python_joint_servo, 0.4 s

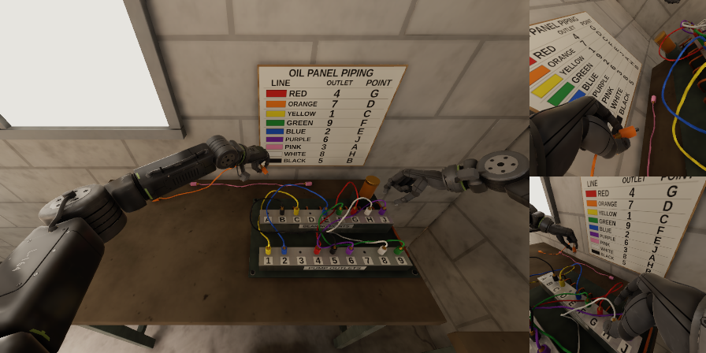R joints 91 83 -97 94 129 -51 -6, 492 -350 179, -17 56 -81, 97 25 -3, 17, tips 13 18 104, 13 60 105, 5 37 62, -8 34 55, -18 33 50. L joints 74 27 -78 80 65 -37 3, 654 7 143, 30 -15 -94, -59 75 -31, 5, tips 14 -27 104, 13 -52 105, 6 -37 56, -8 -34 51, -18 -34 46. Torso joints 743. Base. Head 0 42. Camera 138 -1 570, 74 0 -67, 0 -100 0
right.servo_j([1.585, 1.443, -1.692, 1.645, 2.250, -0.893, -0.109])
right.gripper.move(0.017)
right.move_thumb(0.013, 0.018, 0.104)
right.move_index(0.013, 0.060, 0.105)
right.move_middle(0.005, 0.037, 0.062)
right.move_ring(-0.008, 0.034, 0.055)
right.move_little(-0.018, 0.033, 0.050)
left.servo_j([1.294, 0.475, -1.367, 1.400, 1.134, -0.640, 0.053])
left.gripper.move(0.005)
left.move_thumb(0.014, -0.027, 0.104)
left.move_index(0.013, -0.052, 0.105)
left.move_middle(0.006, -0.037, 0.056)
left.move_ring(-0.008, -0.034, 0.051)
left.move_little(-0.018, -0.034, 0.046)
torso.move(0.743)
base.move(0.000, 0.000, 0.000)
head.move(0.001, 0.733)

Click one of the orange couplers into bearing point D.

right.move_thumb(0.013, 0.019, 0.104)
right.move_index(0.013, 0.060, 0.106)
left.servo_j([1.321, 0.409, -1.389, 1.519, 0.910, -0.605, 0.003])
left.gripper.move(0.000)
left.move_thumb(0.014, -0.032, 0.103)
left.move_index(0.014, -0.048, 0.104)
left.move_little(-0.018, -0.034, 0.045)
